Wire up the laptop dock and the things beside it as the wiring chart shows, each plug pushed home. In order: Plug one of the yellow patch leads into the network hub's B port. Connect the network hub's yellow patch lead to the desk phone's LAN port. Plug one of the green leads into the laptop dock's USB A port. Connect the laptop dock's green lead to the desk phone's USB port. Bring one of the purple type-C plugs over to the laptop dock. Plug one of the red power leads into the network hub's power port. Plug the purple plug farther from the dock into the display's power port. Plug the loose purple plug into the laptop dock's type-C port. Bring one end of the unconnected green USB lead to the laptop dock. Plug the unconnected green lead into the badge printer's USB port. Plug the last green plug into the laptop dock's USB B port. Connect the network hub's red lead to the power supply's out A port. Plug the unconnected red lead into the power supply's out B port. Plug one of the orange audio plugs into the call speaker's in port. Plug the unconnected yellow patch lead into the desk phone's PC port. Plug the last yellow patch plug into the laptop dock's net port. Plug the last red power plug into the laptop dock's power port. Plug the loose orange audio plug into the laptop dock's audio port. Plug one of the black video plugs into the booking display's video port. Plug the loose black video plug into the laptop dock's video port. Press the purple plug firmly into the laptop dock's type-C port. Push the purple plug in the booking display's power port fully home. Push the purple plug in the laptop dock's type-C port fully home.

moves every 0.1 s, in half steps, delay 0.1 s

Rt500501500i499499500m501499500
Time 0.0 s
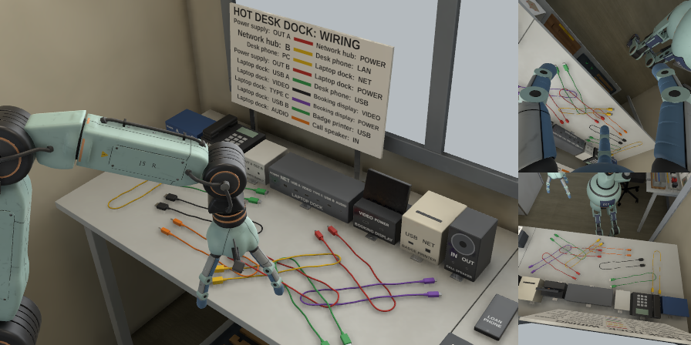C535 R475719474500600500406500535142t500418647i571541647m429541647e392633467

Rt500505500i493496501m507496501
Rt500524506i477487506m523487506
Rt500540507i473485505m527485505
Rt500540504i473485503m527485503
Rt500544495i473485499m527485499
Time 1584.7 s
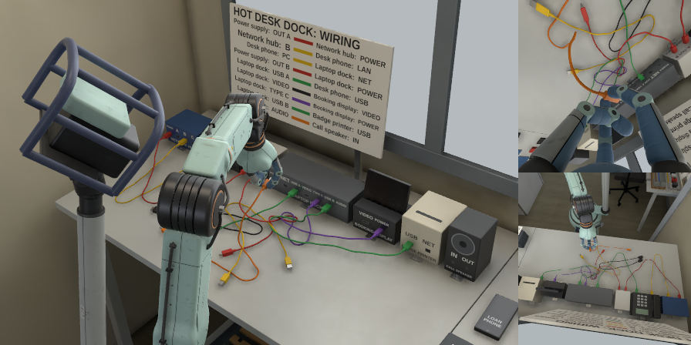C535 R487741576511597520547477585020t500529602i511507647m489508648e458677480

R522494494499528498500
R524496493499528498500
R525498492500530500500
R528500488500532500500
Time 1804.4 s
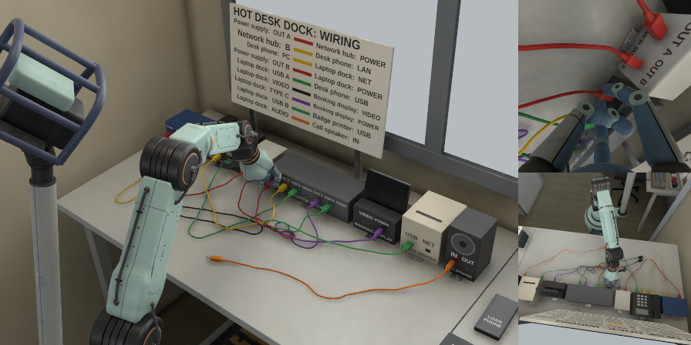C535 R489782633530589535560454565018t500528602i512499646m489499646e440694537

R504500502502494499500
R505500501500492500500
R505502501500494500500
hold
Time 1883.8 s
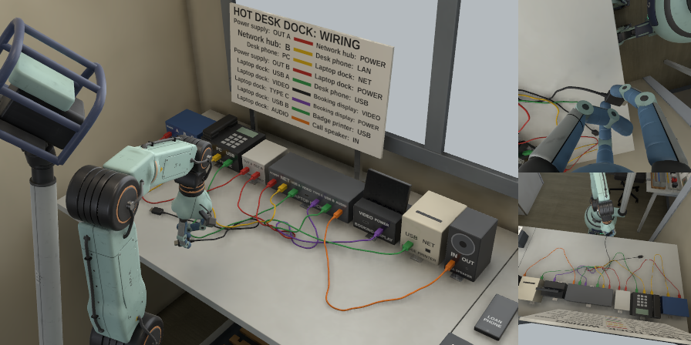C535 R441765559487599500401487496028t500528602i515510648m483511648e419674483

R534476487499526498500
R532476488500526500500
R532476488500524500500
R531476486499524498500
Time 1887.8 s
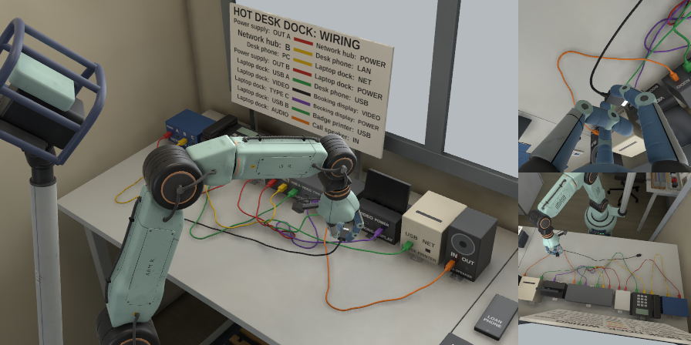C535 R530759546506599511548488587028t500529602i515510648m483511648e446683509

R519516517499526498500
R515516521499526498500
R510518529502528499500
R506522534502530499500
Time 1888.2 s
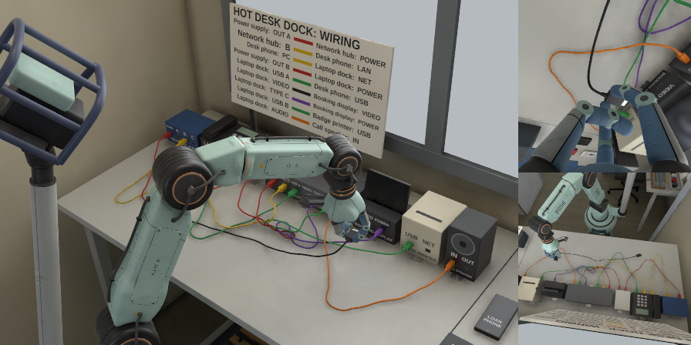C535 R535763550508599509564488576028t500529602i515510648m483511648e450685512

R502524538500530500500
R498526545500530500500
R498524548502528499500
R497522546502524499500
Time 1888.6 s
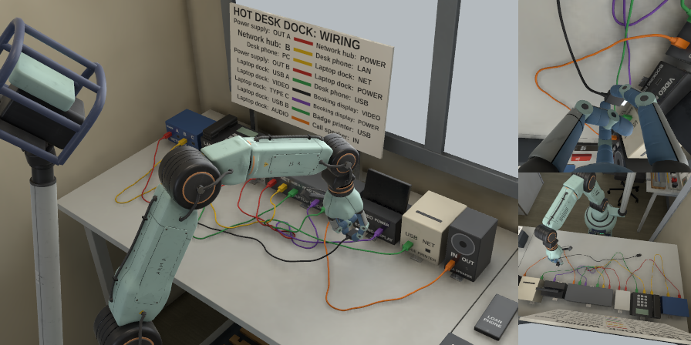C535 R535768559510599507580488559028t500528602i515510648m483511648e453688515

R500522539500518500500
R503520537500510500500
R511514531500500500500
R518508522502492499500
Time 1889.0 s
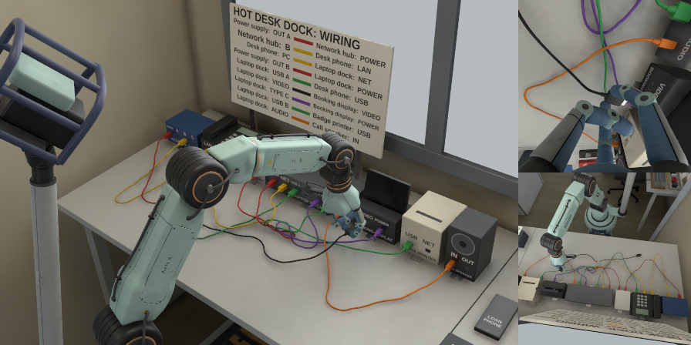C535 R535773567510599506586488550028t500529602i515510648m483511648e456691520

R522504515502486499500
R527502510500482500500
R529500506500478500500
R528498504500480500500
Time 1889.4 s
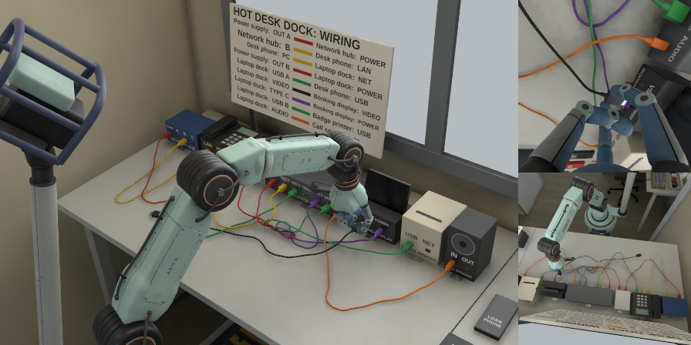C535 R541774571510599507580488559028t500528602i515510648m483511648e461696522

R517498502502486499500
R505500501
hold
R500500500
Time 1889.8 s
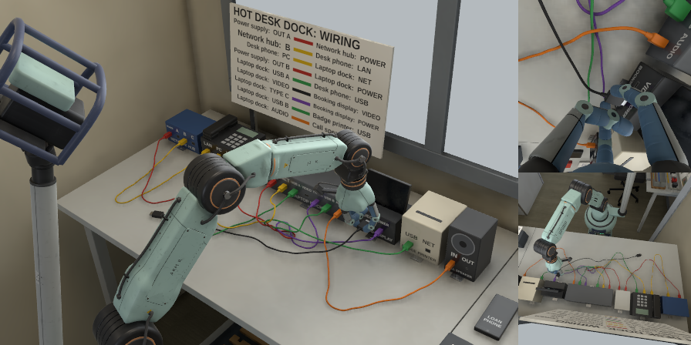C535 R544773571509599509575487565028t500529602i515510648m483511648e464698523

R502500499
R513498499498492501500
R525496499498484501500
R531496498498482501500
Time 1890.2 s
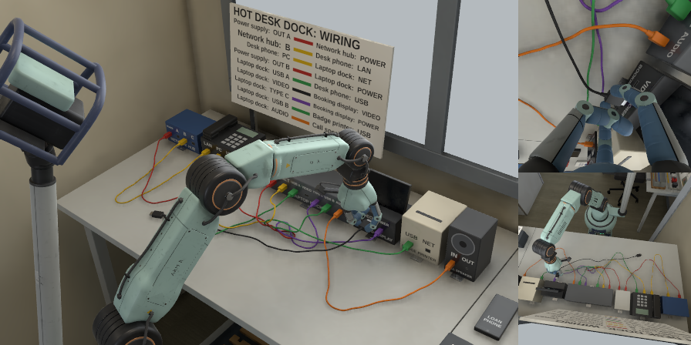C535 R546773571509599508572488569028t500528602i515510648m483511648e465699523

R527496498500484500500
R516498500
hold
R500500500499500498500
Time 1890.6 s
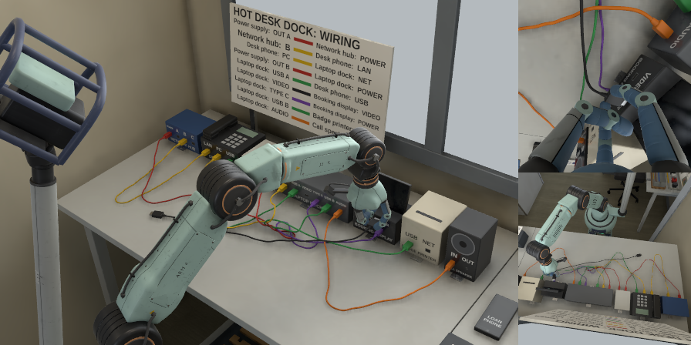C535 R550772571508599509565488575028t500529602i515510648m483511648e469703524

hold
hold
hold
hold
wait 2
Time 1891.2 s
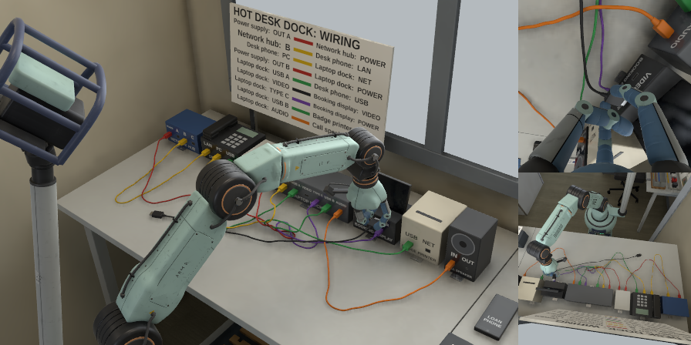C535 R550772571508599509565488575028t500529602i515510648m483510648e469703524

hold
hold
hold
hold
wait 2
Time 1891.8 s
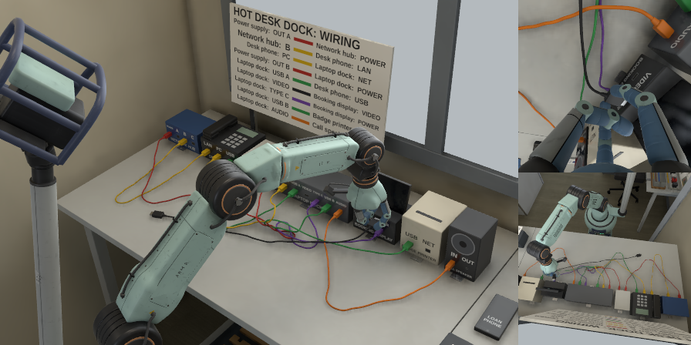C535 R550772571508599509565488575028t500529602i515510648m483510648e469703524

hold
hold
hold
hold
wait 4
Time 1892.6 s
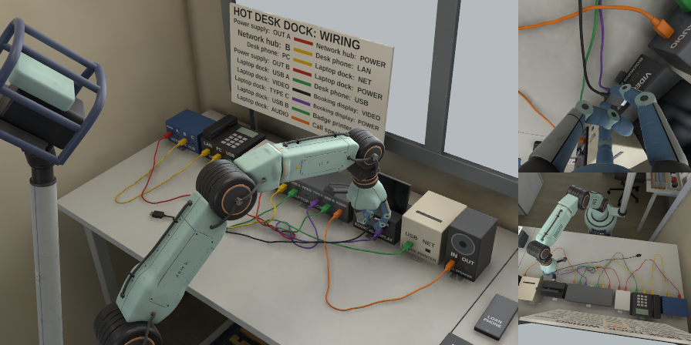C535 R550772571508599509565488575028t500529602i515510648m483510648e469703524

hold
hold
hold
hold
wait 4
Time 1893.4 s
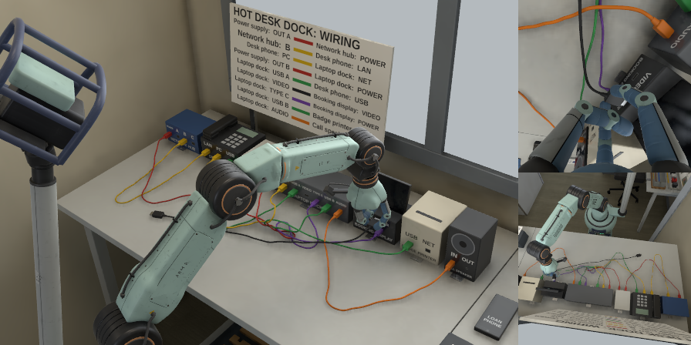C535 R550772571508599509565488575028t500529602i515510648m483510648e469703524

hold
hold
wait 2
R496500489500494500500
R493500476500488500500
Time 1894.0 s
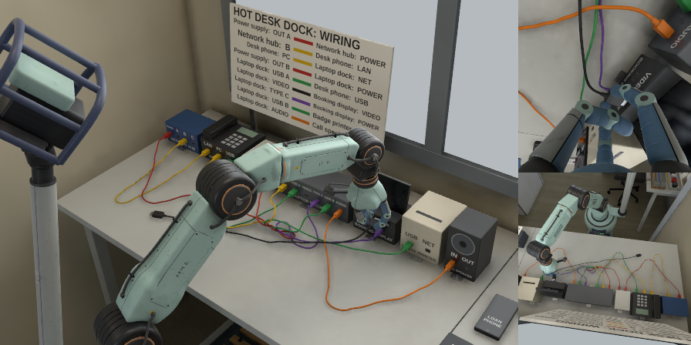C535 R550772570508599509565488575028t500529602i515510648m483510648e469703524

R492498470501488502500
R491500468501486502500
R492502466500484500500
R491498464500484500500
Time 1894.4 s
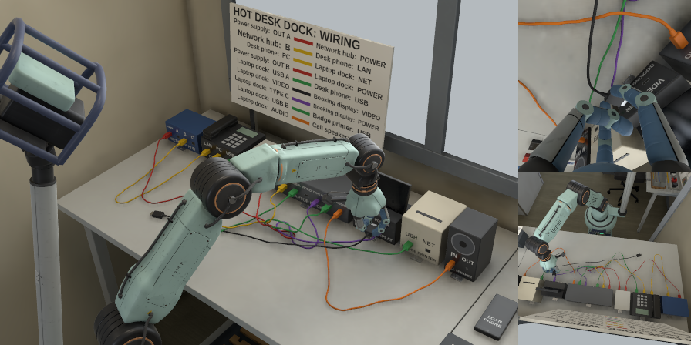C535 R548773564507599510557488582028t500528602i515510648m483510648e467700521

R491500461500482500500
R494500462500478500500
R498502462498474501500
R501500462498472501500
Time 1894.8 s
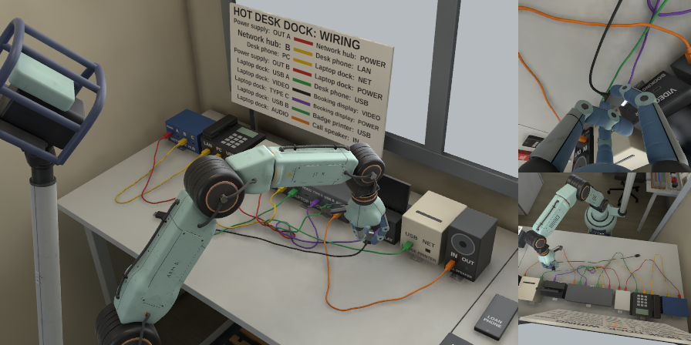C535 R547772556505599511543487589028t500529602i515510648m484510648e464696517

R505502465500470500500
R505502469500466500500
R504504475498468501500
R501504478498470501500
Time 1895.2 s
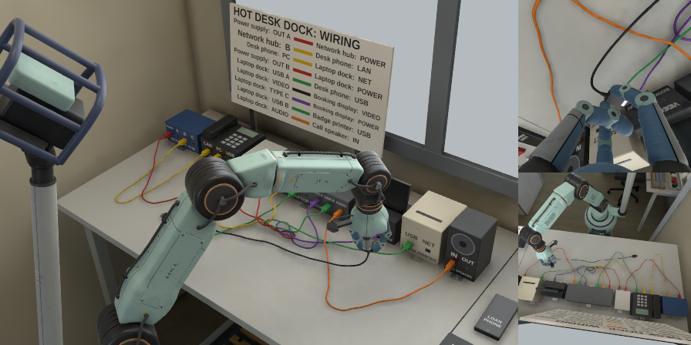C535 R547773548502599512520488597028t500529602i515510648m484510648e465695514

R494504490500476500500
R487504501500484500500
R476504514500496500500
R466504525500506500500
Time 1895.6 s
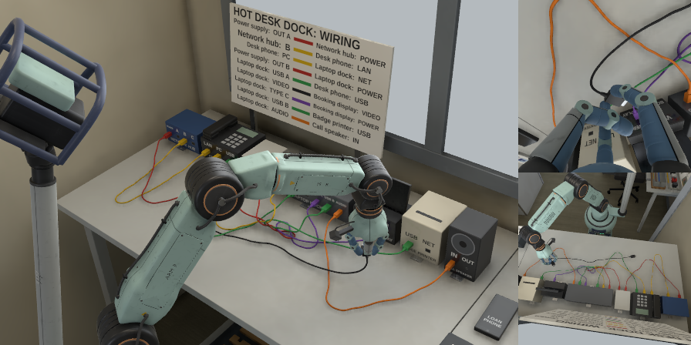C535 R545774547500599512505488599028t500528602i515510648m484510648e465694513

R460504530500516500500
R462504534500522500500
R464504533500526500500
R469504530500526500500
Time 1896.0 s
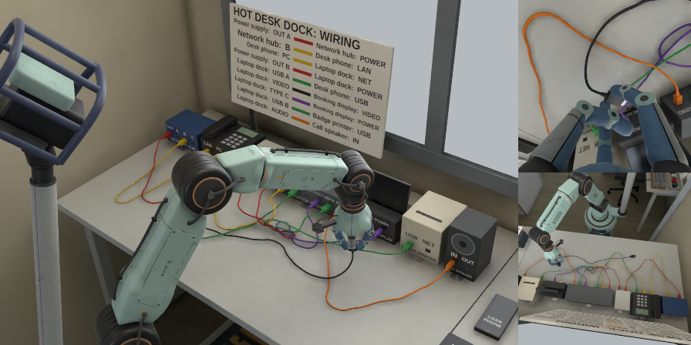C535 R537775554502599512518488598028t500529602i515510648m484510648e459691515

R477504525500526500500
R484504521500526500500
R488502516501524502500
R492502514501522502500
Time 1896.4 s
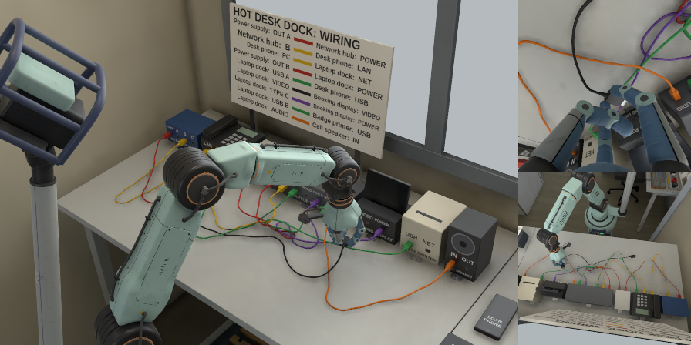C535 R532776559504599511537488592028t500528602i515510648m484510648e455689516

R495502512500522500500
R497502511500522500500
R500502507502520499500
R501502506502518499500
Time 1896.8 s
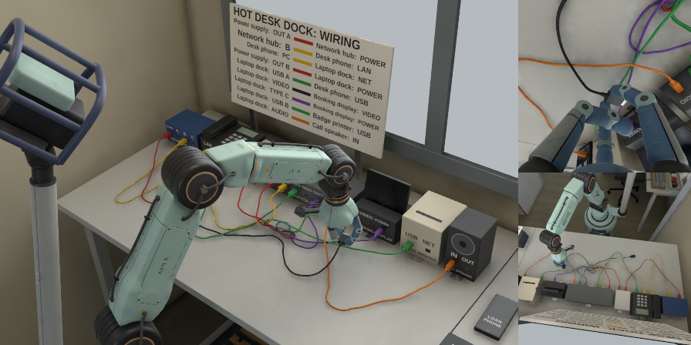C535 R532776561506599510552488584028t500529602i515510648m484510648e454689517

R501500506500516500500
R501502506500514500500
R500502504500508500500
R500500500
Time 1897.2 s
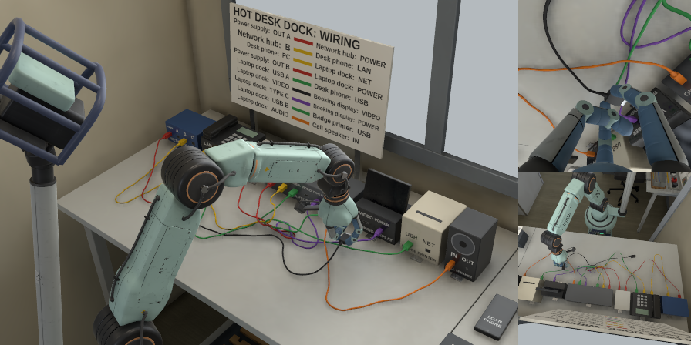C535 R532777562507599510562488578028t500528602i515510648m484510648e454689517

hold
hold
hold
hold
R504504507502502499500
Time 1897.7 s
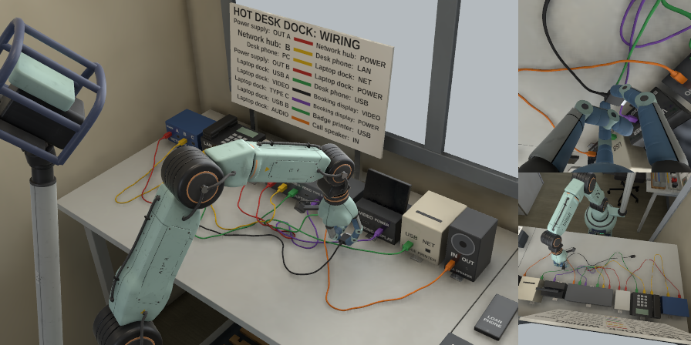C535 R532777562507599510562488578028t500528602i515510648m484510648e454689517

R508506514505504497500
R511508519508504498500
R514510520510504497500
R516512523511504496500
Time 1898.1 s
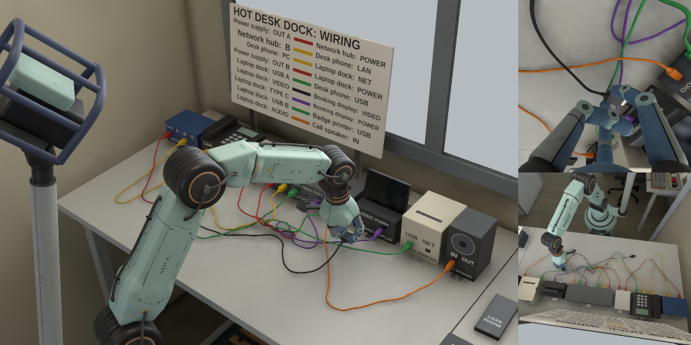C535 R534778566509599514563484576028t500529602i515510648m484510648e455690518

R516510523511504496500
R516510523510504497500
R517510525
R519510524503500498500
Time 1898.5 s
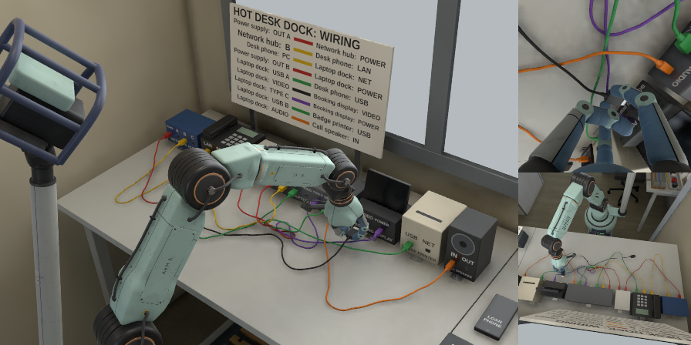C535 R538780571512597520565477572028t500528602i515510648m484510648e457692519

R518508519
R515508517
R511506515
R508504509
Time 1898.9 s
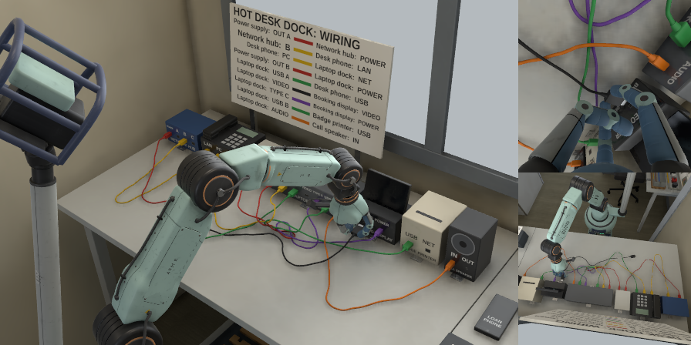C535 R541782575513597521565476572028t500529602i515510648m484510648e461695521

hold
hold
hold
hold
R501498502
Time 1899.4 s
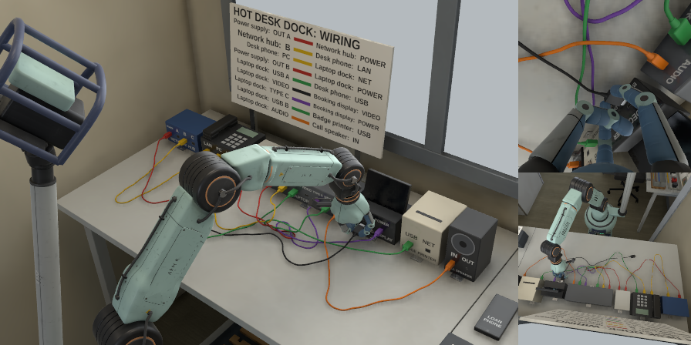C535 R542783576513597521565475572028t500529602i515510648m484510648e462696522

R502498503
R502498503498502501500
R504498502
R502498503
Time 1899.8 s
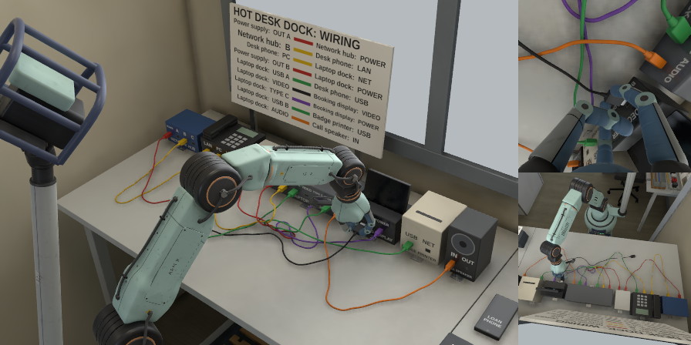C535 R542782577513597521565476572028t500528602i515510648m484510648e462697522

R502498503
hold
hold
hold
hold
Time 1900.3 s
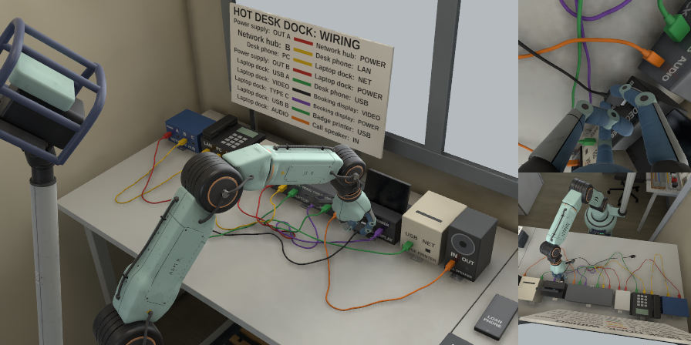C535 R543782577513597521566476572028t500529602i515510648m484510648e462697523

hold
R501500502
R502500503
R504500502
hold
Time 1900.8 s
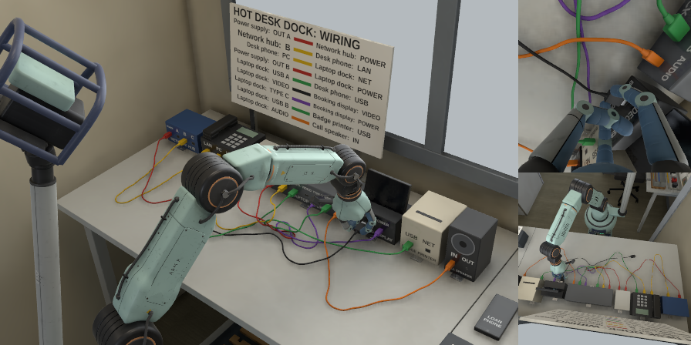C535 R543782577513597521566476572028t500529602i515510648m484510648e463698523

R501500502
R502500503
R502500503
R502500503
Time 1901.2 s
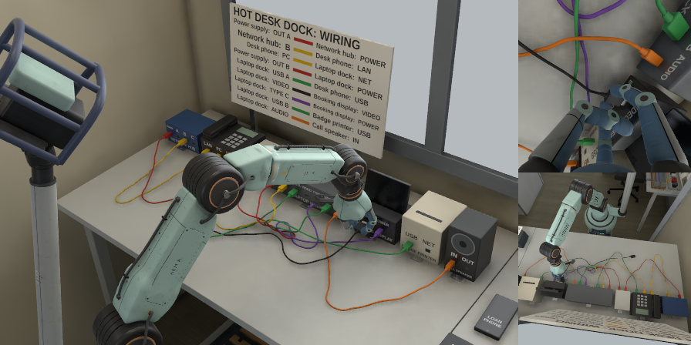C535 R544782578513597521566476572028t500529602i515510648m484510648e463698523

hold
R503498501
R503498501
R501500502
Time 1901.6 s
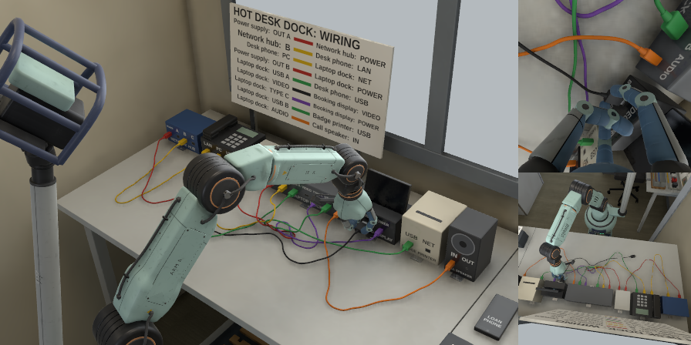C535 R544782578513597521566476572028t500529602i515510648m484510648e463698523

hold
hold
hold
hold
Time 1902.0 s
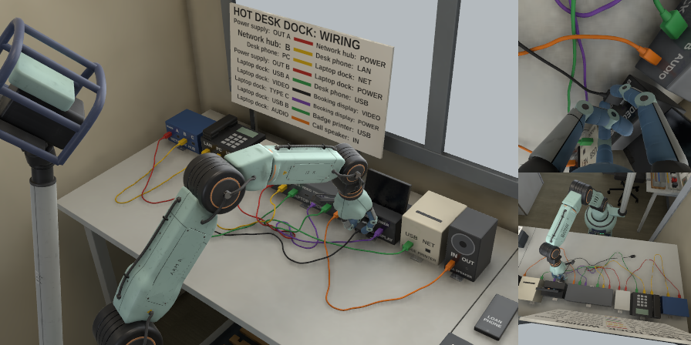C535 R544782578513597521566476572027t500528602i515510648m484509648e464698524

hold
hold
hold
hold
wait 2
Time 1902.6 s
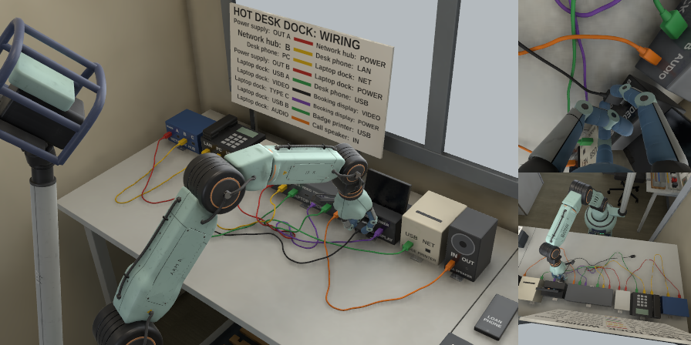C535 R544782578513597521566476572027t500529602i515510648m483509648e464698524

hold
hold
hold
hold
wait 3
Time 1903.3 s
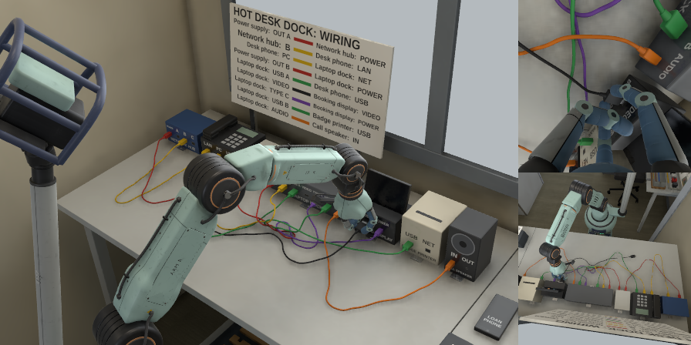C535 R544782578513597521566476572027t500528602i515510649m484509648e464698524

hold
hold
hold
hold
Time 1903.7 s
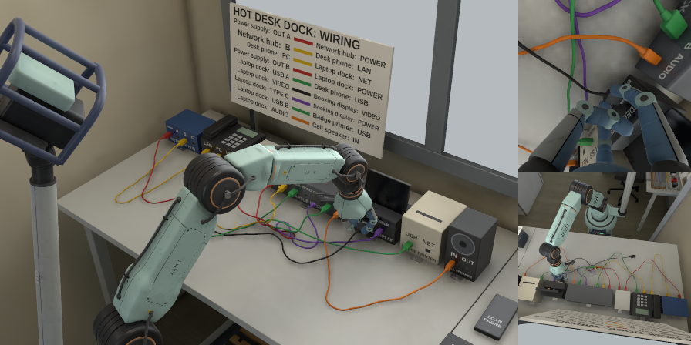C535 R544782578513597521566476572027t500529602i515510649m484509648e464698524

hold
hold
hold
hold
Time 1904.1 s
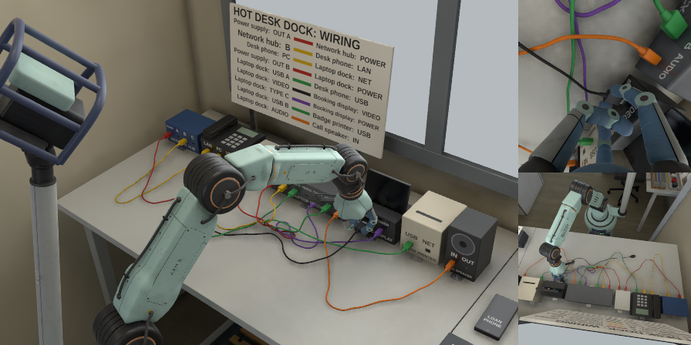C535 R544782578513597521566476572027t500528602i515510649m484509648e464698524

hold
hold
hold
hold
hold
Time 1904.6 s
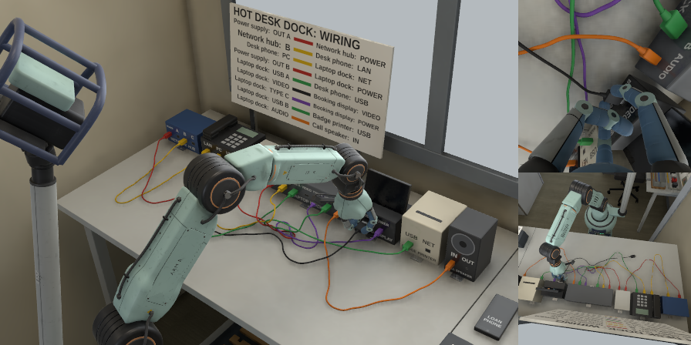C535 R544782578513597521566476572028t500529602i515510649m484509648e464698524

hold
R502500499500496500500
R503500498500492500500
R503502498500492500500
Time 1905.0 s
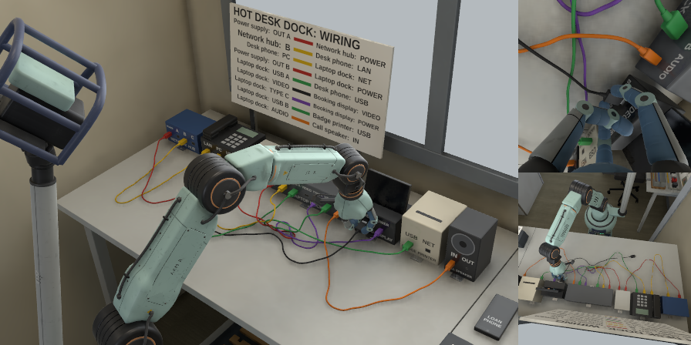C535 R544782578512597521564476573028t500529602i515511649m483509648e464699524

R503502498500494500500
R500500500500500500500
R498500504500506500500
R496500505500510500500
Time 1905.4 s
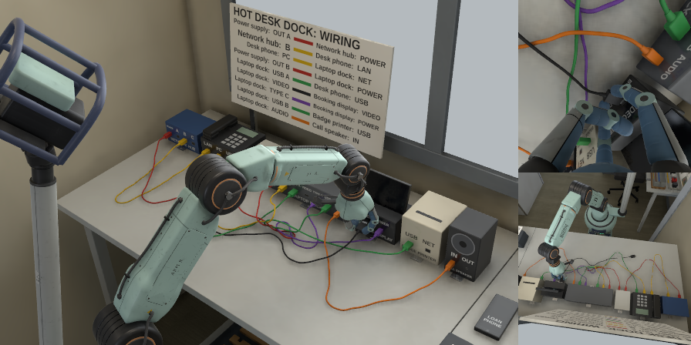C535 R545782578512597521563476574028t500528602i515511649m483509648e464699523

R498500504500512500500
R498500504500512500500
R498500504500508500500
R501500502500500500500
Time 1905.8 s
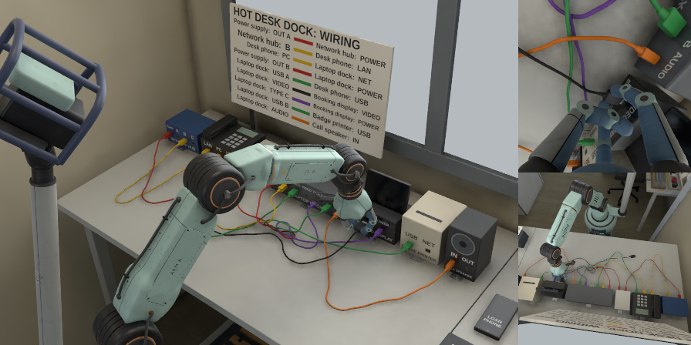C535 R544782579513597520569476569027t500529602i515511649m483508648e463698524

R504500500500494500500
R506500499500492500500
R506502499500490500500
R505502497500488500500
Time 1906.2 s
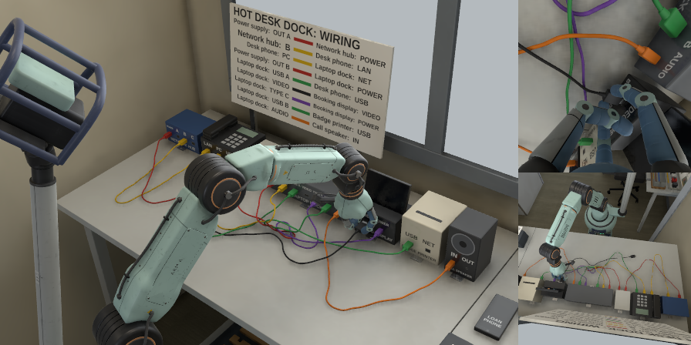C535 R544782579512597520566476572027t500528602i515510649m484507648e464699524

R503502498500490500500
R501500502500498500500
R499500503500506500500
R499500505500510500500
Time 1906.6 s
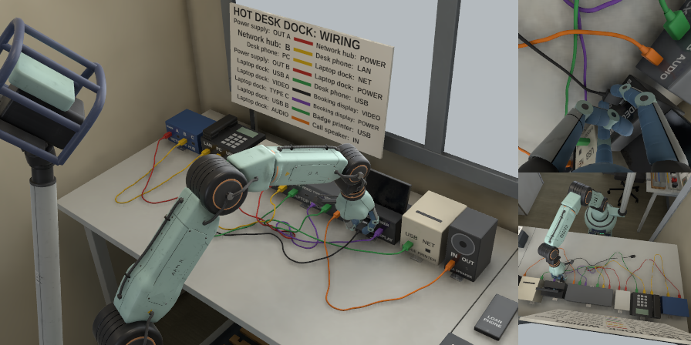C535 R545782578512597521563477574027t500529602i515510649m484507648e465699524

R497502506500512500500
R496500505500512500500
R498500504500510500500
R501500502500502500500
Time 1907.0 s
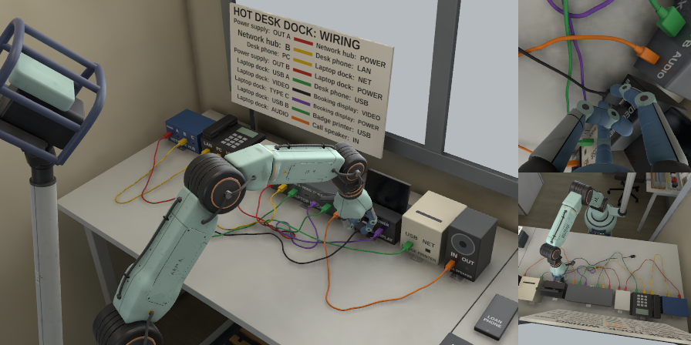C535 R544782579513597520569477569027t500528602i515510649m484507648e464699524

R503502498500492500500
R503502498500490500500
R503500498500492500500
hold
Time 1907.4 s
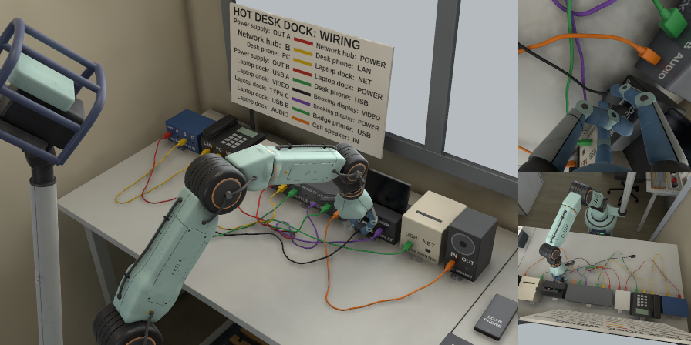C535 R544782579512597520566477572027t500529602i515510649m484507647e464699524

R501500502500500500500
R501502502500502500500
hold
R501500502
